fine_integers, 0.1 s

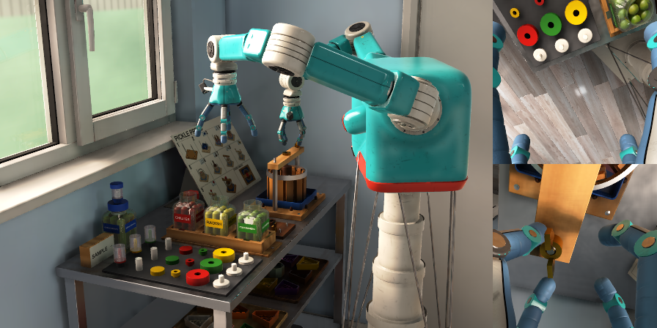R 296 -488 207, -1 -1 -100, 63 -77 0, 58, tips 0 -37 124, 34 0 123, 0 34 123, -34 0 123. L 478 104 370, 0 0 -100, 0 -100 0, 126, tips 0 73 123, 73 0 123, 0 -73 123, -73 0 123. Base. Camera 346 1711 732, 5 -96 -27, -100 -5 -1
29573,-48782,20651,29528,10515,-185,5759,0,-3675,12379,3387,0,12342,0,3424,12317,-3407,0,12282,47835,10419,36963,31414,1,-17,12610,0,7273,12312,7278,0,12309,0,-7278,12309,-7280,0,12308,0,0,0

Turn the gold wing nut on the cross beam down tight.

31078,-49163,20609,29366,10892,-137,5703,0,-3610,12359,3378,0,12347,0,3423,12340,-3475,0,12277,47866,10422,36952,31414,2,-12,12610,0,7273,12311,7278,0,12309,0,-7278,12309,-7280,0,12308,-3,-2,-6
